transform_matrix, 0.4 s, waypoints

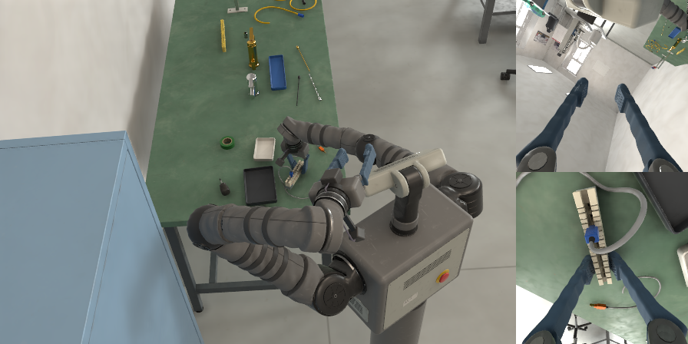R 725 -170 22, 8 -15 -99, 90 44 0, 23. L 63 127 829, 55 -81 -21, 71 58 -40, 46. Camera -597 711 1758, 60 -31 -74, -56 -82 -10
right matrix: -0.436 0.897 0.076 0.725 0.885 0.442 -0.148 -0.170 -0.167 0.003 -0.986 0.022; gripper: 0.023
left matrix: -0.444 0.711 0.545 0.063 -0.069 0.580 -0.812 0.127 -0.894 -0.398 -0.208 0.829; gripper: 0.046

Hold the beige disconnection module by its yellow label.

right matrix: -0.081 0.996 -0.031 0.688 0.954 0.087 0.288 -0.183 0.290 -0.006 -0.957 0.021
left matrix: -0.735 0.530 0.423 0.220 0.107 0.707 -0.699 0.052 -0.669 -0.468 -0.577 0.784
